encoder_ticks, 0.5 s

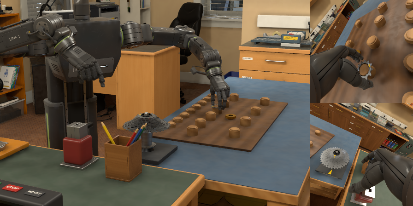R joints 95 55 -77 91 99 -67 19, 575 -209 247, -11 27 -96, 92 39 0, 48, tips 12 -2 105, 12 80 105, 5 37 62, -8 34 55, -18 32 50. L joints 111 105 -124 121 73 -43 9, 402 414 42, 2 0 -100, -98 22 -2, 62, tips 12 -3 105, 20 -77 106, 5 -77 105, -9 -34 56, -18 -33 50. Torso joints 703. Base. Camera 1859 -799 557, -82 52 -26, 53 84 -1
3126,2678,1173,3081,3170,1286,2262,48,12,-2,105,12,80,105,5,37,62,-8,34,55,-18,32,50,3305,3240,641,3426,2875,1559,2151,62,12,-3,105,20,-77,106,5,-77,105,-9,-34,56,-18,-33,50,703,0,0,2048

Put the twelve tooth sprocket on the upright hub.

3126,2678,1173,3081,3170,1286,2262,48,12,-2,105,12,80,105,5,37,62,-8,34,55,-17,33,49,3306,3239,641,3423,2876,1559,2150,43,12,-12,105,20,-67,106,5,-66,105,-8,-34,56,-18,-33,50,703,0,0,2048
